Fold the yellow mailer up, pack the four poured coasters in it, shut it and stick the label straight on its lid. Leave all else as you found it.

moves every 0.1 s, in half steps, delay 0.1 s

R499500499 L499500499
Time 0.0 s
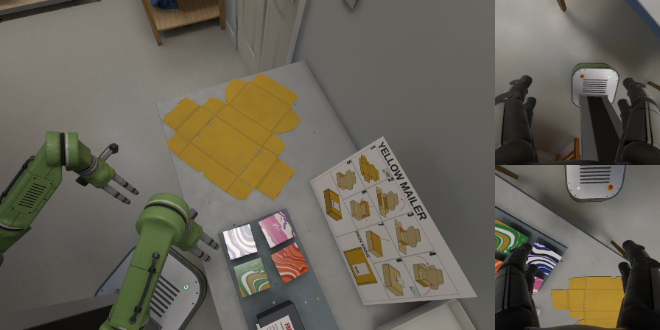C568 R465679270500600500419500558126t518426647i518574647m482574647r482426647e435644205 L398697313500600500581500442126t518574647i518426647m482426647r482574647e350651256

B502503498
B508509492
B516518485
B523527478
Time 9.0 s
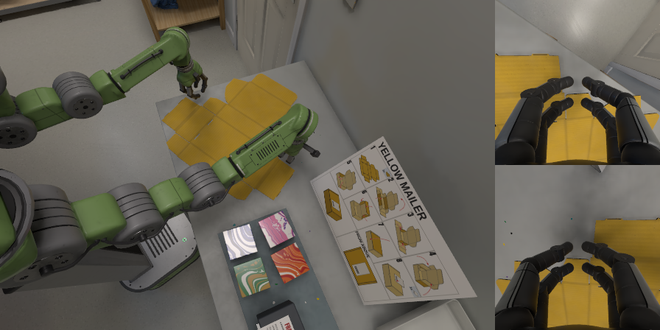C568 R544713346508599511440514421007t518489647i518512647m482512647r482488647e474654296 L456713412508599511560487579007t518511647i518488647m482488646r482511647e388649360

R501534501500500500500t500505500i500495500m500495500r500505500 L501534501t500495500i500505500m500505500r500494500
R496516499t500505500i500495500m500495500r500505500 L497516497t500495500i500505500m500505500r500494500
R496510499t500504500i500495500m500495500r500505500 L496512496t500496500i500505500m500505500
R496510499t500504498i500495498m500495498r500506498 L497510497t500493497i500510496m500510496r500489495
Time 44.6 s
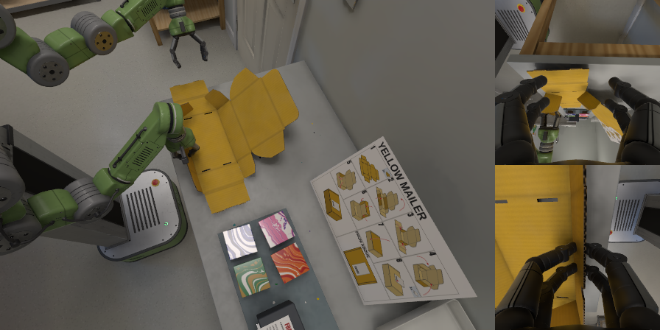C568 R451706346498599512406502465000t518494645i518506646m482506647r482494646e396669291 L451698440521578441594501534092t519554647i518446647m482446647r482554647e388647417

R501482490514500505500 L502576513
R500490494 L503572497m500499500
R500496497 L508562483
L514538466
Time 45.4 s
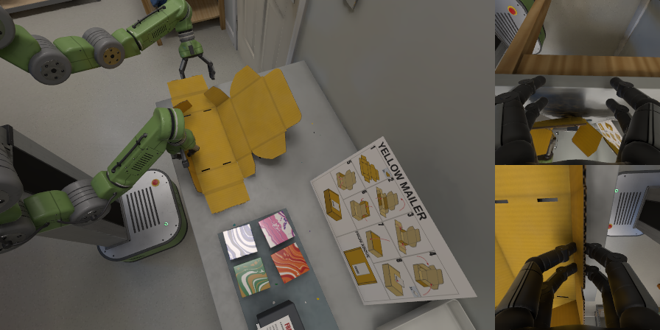C568 R451703345496599517406502465000t518494645i518506646m482506647r482494646e396669290 L457715429521579443594500534093t519555647i518446647m482445647r482554646e389658411

R495538514479500493500 L508498469
R493546516477496492500 L507500476
R493542510484492493500 L508500477
R496524504493494496500 L509498470
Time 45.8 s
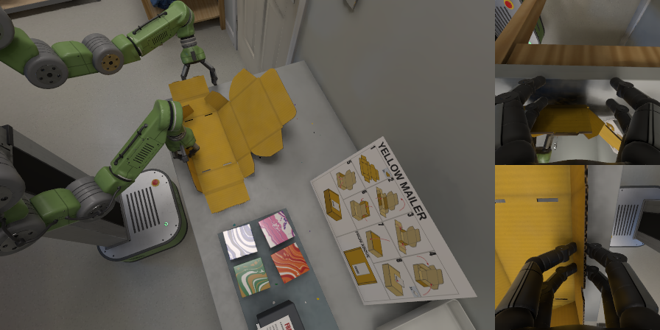C568 R450712348501600502407502463000t518494645i518506646m482505647r482493646e397671293 L459715424521579442594500534093t519555647i518446647m482445647r482554646e388660408

R496512499t500526484i500460471m500460469r500541470 L512496462
R497512497499498501500 L515500456
R499512499 L515500459497500500500
L515494462490500496500
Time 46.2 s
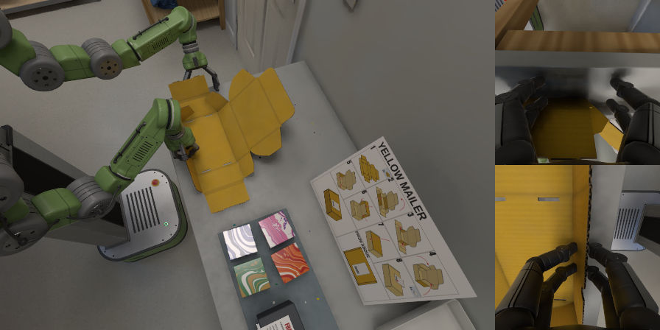C568 R450712348502600501408503462000t518495645i518507647m482506647r482493646e398671294 L462715416521579442594500534093t519555647i518445647m482445647r482554646e388661404

L514488463483500495500m500500499
L511484466482500493500
L515482470483500495500
L529492481490502507500
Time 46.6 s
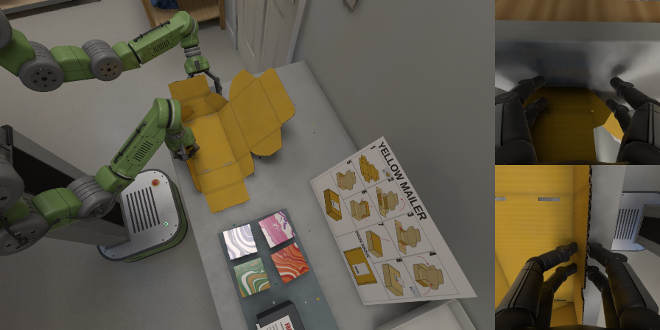C568 R450712348502600501408503462000t518495645i518507647m482505647r482493646e398671294 L464712408524570433594500533093t519555647i518445647m482445646r482554646e389661404

L547502492500506520500m500500501
L552506495506512523500m500502501
L547506492507516518500m500504501
L535502487507524510500m500505501
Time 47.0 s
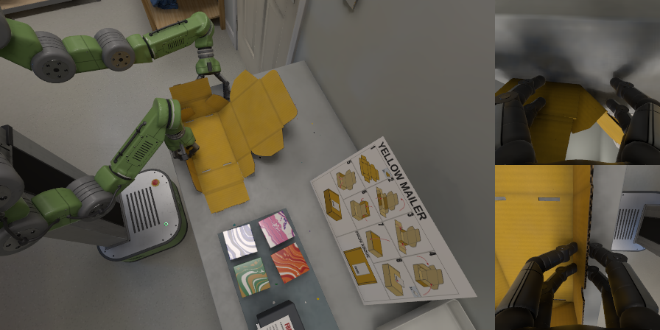C568 R450712348502600501408503462000t518495645i518507647m482505647r482493646e398671294 L474713407508573432596513525093t519555647i518445647m482442646r482554646e405651409

L525500480507532501500m500505501
L521502476506536497500m500505501
L518500476501532496500m500505501
L504494479493518490500m500504501e516496498
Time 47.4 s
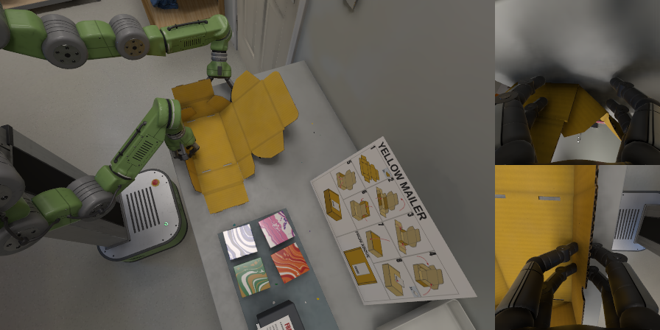C568 R451712348503600501407503462000t519496645i518508647m482505647r482493646e398671294 L478713403492574434599512501093t519555647i518445647m482445647r482554646e418642411

L487488485483504486500r500501500e472540498
R494510497 L472488486480496486500
L464486485479494488500
R497510497t500523485i500458469 L460486484480494489500m500499500
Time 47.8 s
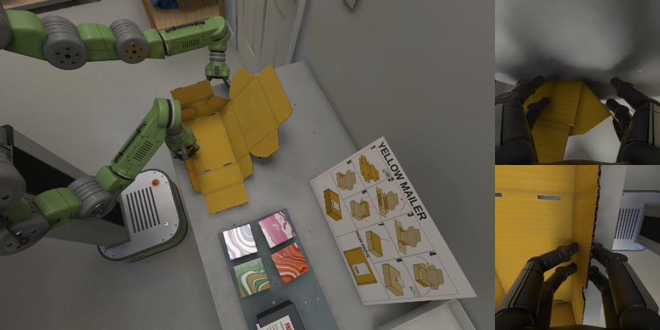C568 R450712348503600501407503463000t519496645i518508647m482505647r482493646e397671294 L474710400499565424600502500094t519555647i518445647m482448647r482555646e410650410

R499508499 L460488484482494493500m500498500
L459492482484490499500
L462494482486484509500m500497500r500497501
R500508497e501504501 L474490486486488520500e489490500
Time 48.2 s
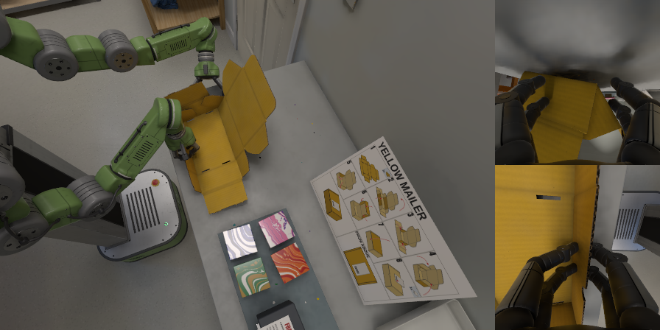C568 R450712348502600501407502462000t519496645i518508647m482505647r482493646e398671294 L466708397505557418600502508094t519555647i518445647m482447647r482559646e400656407

Re504508504 L490486493486494531500m500498499r500495501
R501508499 L499484496486496537500m500499499r500493501
L500486494488494536500
L498488490492484526500r500493501
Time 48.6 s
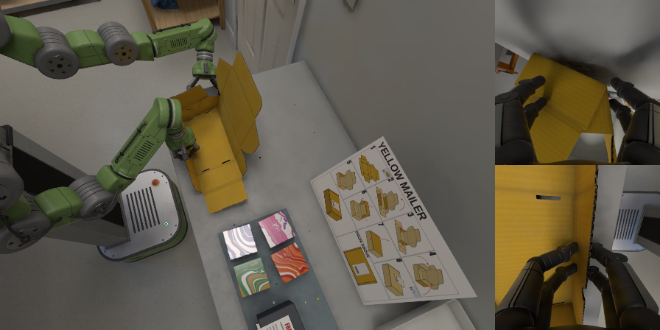C568 R451712348502600501408502462000t519496645i518508647m482506647r482494646e398672294 L465704396497548413596526511093t519555647i518445647m482444646r482558646e406648411

L496492485497474517500r500493501
L493496482507472504500
L497500480514476494500m500503501r500494500
L500506480518484487500
